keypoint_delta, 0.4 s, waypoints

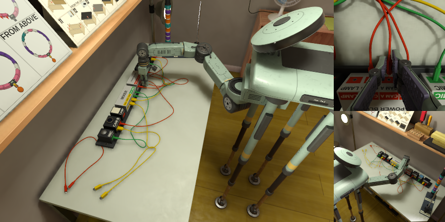R -150 928 1122, 0 100 -1, -23 -1 -97, 10. Base. Camera 984, 0 73 68, 100 1 0

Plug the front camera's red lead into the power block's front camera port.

R492500502498500491502500509 B500500500
